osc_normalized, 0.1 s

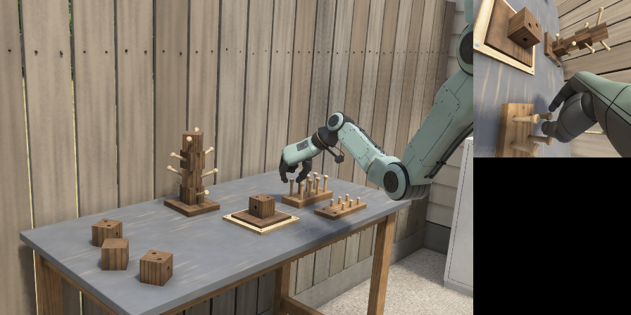R 756 -73 87, 44 -25 -86, 50 87 0, 12, tips 19 34 149, 21 78 150, 8 53 89, -14 48 80. Camera -493 1048 569, 79 -56 -24, -57 -82 4

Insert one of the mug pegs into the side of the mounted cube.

[0.006, 0.005, -0.001, 0.000, 0.000, 0.000, 0.82, -0.003, 0.015, -0.002, 0.001, -0.021, 0.000, 0.000, 0.000, 0.000, 0.000, 0.000, 0.000]
